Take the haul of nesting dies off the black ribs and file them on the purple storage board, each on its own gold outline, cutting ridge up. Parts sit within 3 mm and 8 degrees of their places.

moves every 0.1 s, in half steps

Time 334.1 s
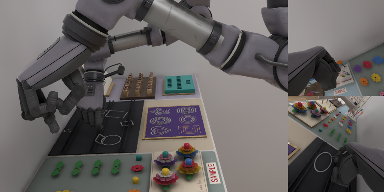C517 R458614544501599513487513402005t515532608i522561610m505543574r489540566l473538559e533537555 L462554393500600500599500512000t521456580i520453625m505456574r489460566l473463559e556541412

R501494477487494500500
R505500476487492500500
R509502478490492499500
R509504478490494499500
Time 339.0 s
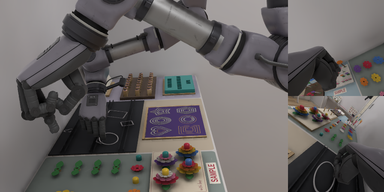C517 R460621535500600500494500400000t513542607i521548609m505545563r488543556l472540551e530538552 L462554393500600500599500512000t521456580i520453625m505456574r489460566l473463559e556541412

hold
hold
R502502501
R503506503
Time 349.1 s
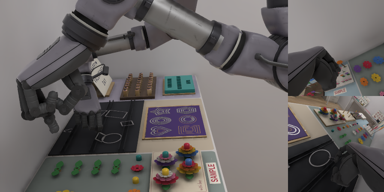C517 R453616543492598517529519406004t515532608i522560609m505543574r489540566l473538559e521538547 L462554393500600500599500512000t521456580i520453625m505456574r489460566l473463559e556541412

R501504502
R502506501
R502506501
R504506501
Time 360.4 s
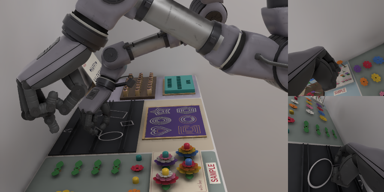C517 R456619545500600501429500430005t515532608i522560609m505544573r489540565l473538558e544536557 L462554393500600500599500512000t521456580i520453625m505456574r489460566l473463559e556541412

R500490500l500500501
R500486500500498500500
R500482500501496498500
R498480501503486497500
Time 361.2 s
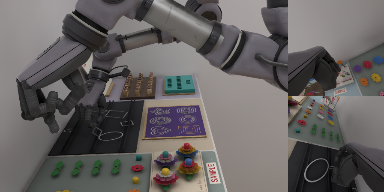C517 R455613545502600508448508415005t515532608i522560609m505544574r489540566l473538559e540536558 L462554393500600500599500512000t521456580i520453625m505456574r489460566l473463559e556541412

R495494511510470495500
R495496515510468495500
R493496517510470495500
R495500517507476496500
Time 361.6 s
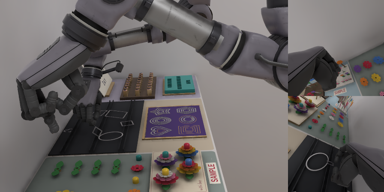C517 R454612548503599516469516406005t515532608i522560609m505544574r489540566l473538559e533536558 L462554393500600500599500512000t521456580i520453625m505456574r489460566l473463559e556541412

R498504514505482497500
R499506510
R501508504
R500506500500500500500
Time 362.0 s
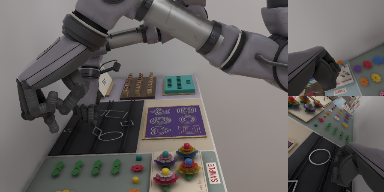C517 R453613551503598519477519405005t515532608i522560609m505544574r489540566l473538559e530536558 L462554393500600500599500512000t521456580i520453625m505456574r489460566l473463559e556541412

R500502500
hold
hold
R501496498500504500500
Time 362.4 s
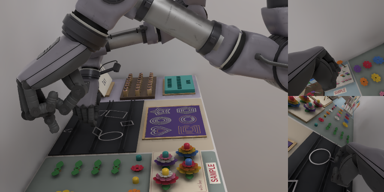C517 R453613551503598519476519405005t515532608i522560609m505544574r489540566l473538559e530536558 L462554393500600500599500512000t521456580i520453625m505456574r489460566l473463559e556541412

R499494496498508499500
R500494494496514501500
R499496491493520502500
R503500490491524501500
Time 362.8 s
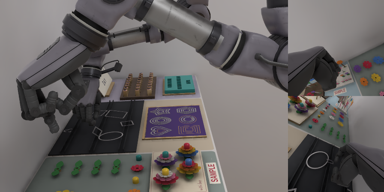C517 R453612549504599514465515408005t515532608i522560609m505544574r489540566l473538559e532536558 L462554393500600500599500512000t521456580i520453625m505456574r489460566l473463559e556541412

R505502491491528503500
R507502492491530503500
R509504492491528503500
R509504492491528503500
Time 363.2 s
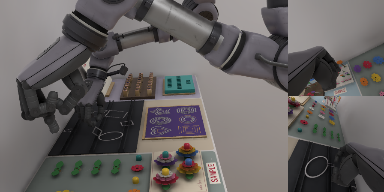C517 R455613547504600506445508417005t515532608i522560609m505544574r489540566l473538559e538535560 L462554393500600500599500512000t521456580i520453625m505456574r489460566l473463559e556541412

R509506492491530503500
R509512492494528500500
R506516494494526498500
R504518495496518499500
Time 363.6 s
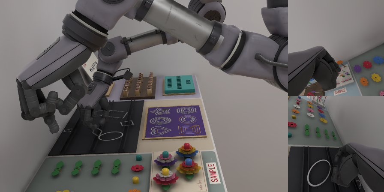C517 R456616545505600500429504430005t515532608i522560609m505544574r489540566l473538559e543535559 L462554393500600500599500512000t521456580i520453625m505456574r489460566l473463559e556541412

R502520499498508499500
R500516500
R498510499
R500506500
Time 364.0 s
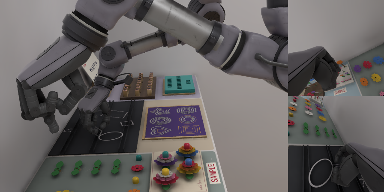C517 R457619545505600499428503431005t515532608i522560609m505544574r489540566l473538559e543536557 L462554393500600500599500512000t521456580i520453625m505456574r489460566l473463559e556541412

hold
hold
Rt501503500i500497500
Rt500505500i499496500
Ri499495500
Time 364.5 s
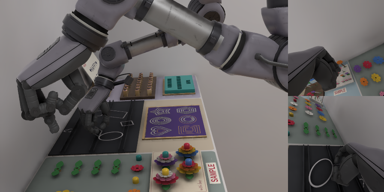C517 R457619545505600499428503431000t515535608i522557609m505544574r489540566l473538559e543536557 L462554393500600500599500512000t521456580i520453625m505456574r489460566l473463559e556541412

Rt500503500i500495500
Rt500503500i499495500
Ri499495500
Rt500503500
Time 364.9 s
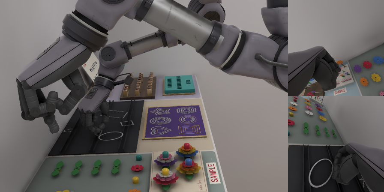C517 R457619545505600499428503431000t515538608i521551610m505544574r489540566l473538559e543536557 L462554393500600500599500512000t521456580i520453625m505456574r489460566l473463559e556541412

Rt500504500i500499500
Rt501501499i500498499
Rt501503498i500496497m500500497r500500497l500500498
Ri500495497
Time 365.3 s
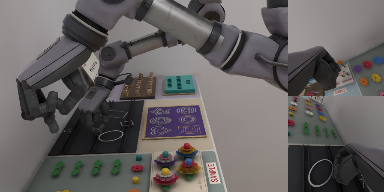C517 R457619545505600499428503431000t515539608i521550609m505544572r489540564l473538558e543536557 L462554393500600500599500512000t521456580i520453625m505456574r489460566l473463559e556541412

Rt501504498i500495497m500500497r500500497l500500497
R500498500m500500497r500500497
R498496499m500500497l500500498
R496496501500498500500m500500497r500500497l500500498
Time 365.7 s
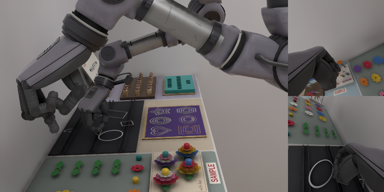C517 R456619545505600499428503431000t515539608i521550609m505544568r489540561l473538555e543536557 L462554393500600500599500512000t521456580i520453625m505456574r489460566l473463559e556541412

R493496502500494500500m500500497r500501497l500500498
R494498500501492502500
R496502501502492507500m500500497r500501498l500501498
R498506499501494511500
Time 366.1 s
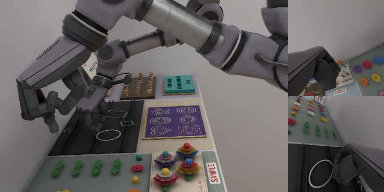C517 R455618545502600501432502427000t515539608i521550609m505544565r488542557l473538553e542536558 L462554393500600500599500512000t521456580i520453625m505456574r489460566l473463559e556541412

R502506501501496511500t501504498m500501497r500501498l500501498
R504504499500498508500
hold
Ri500496498l500501499
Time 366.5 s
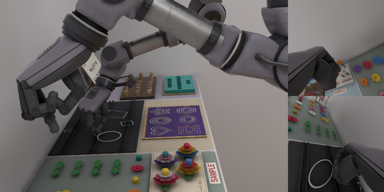C517 R455619545497600501433498426000t515540608i521550609m505545563r488542556l473539552e543536558 L462554393500600500599500512000t521456580i520453625m505456574r489460566l473463559e556541412

hold
hold
hold
hold
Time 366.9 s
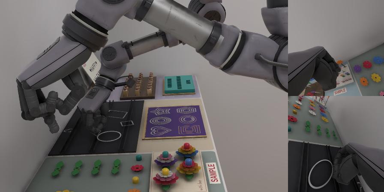C517 R455619545497600500433498426000t515540608i521550609m505545563r488542556l472540551e543536558 L462554393500600500599500512000t521456580i520453625m505456574r489460566l473463559e556541412

hold
hold
hold
hold
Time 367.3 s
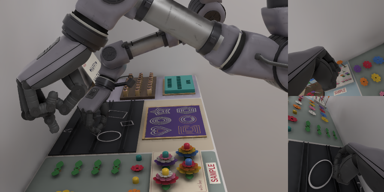C517 R455619545497600500433498426000t515540608i521550609m505545563r488542556l472540551e543536558 L462554393500600500599500512000t521456580i520453625m505456574r489460566l473463559e556541412

hold
hold
hold
hold
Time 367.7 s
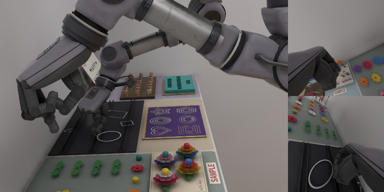C517 R455619545497600500433498426000t515540608i521550609m505545563r488542556l472540551e543536558 L462554393500600500599500512000t521456580i520453625m505456574r489460566l473463559e556541412

hold
hold
hold
hold
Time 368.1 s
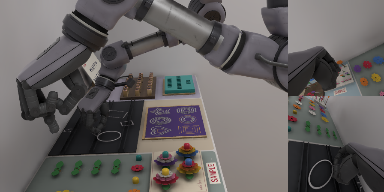C517 R455619545497600500433498426000t515540608i521550609m505545563r488542556l472540551e543536558 L462554393500600500599500512000t521456580i520453625m505456574r489460566l473463559e556541412

hold
hold
hold
hold
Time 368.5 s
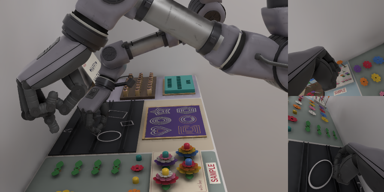C517 R455619545497600500433498426000t515540608i521550609m505545563r488542556l472540551e543536558 L462554393500600500599500512000t521456580i520453625m505456574r489460566l473463559e556541412

hold
hold
hold
hold
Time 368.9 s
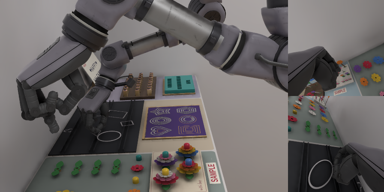C517 R455619545497600500433498426000t515540608i521550609m505545563r488542556l472540551e543536558 L462554393500600500599500512000t521456580i520453625m505456574r489460566l473463559e556541412

hold
hold
R502500501
Rt501503499i500497499
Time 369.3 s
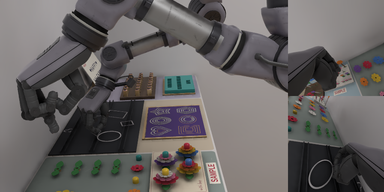C517 R456619545497600500433498426000t515540608i521550609m505545563r488542556l472540551e543535558 L462554393500600500599500512000t521456580i520453625m505456574r489460566l473463559e556541412

R502502499t500501500i500499500
Rt500499500i500500499
Ri500501500
Rt500499500
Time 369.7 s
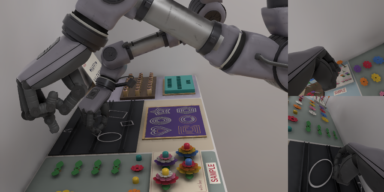C517 R456619545497600500433498426000t515538608i521551609m505545563r488542556l472540551e544536558 L462554393500600500599500512000t521456580i520453625m505456574r489460566l473463559e556541412

Ri500501500
Rt500497500i500503500
Rt501493500i501509500m500499503r500499503l500499502
Rm500499506r500499505l501498505
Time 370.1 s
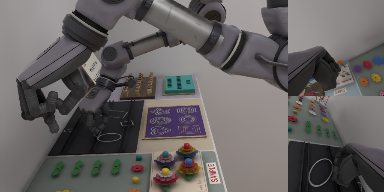C517 R456619545497600500433498426002t515533608i522557610m505544564r488542558l472539552e544536558 L462554393500600500599500512000t521456580i520453625m505456574r489460566l473463559e556541412

Rm500500506r500499505l501498505
Rt500499500i500502500m500500506r500499506l500499505
Rt500501500m500500505r500499505l500500504
R500498500m500499504
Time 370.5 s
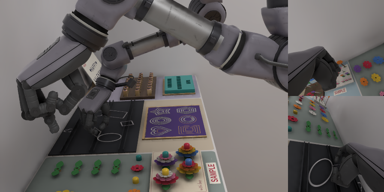C517 R456619545497600500433498426005t515532608i522560610m505544572r489540565l473538559e544536558 L462554393500600500599500512000t521456580i520453625m505456574r489460566l473463559e556541412

R500496500
R499492502r500500501
R499486502m500500501
R500482500502498501500
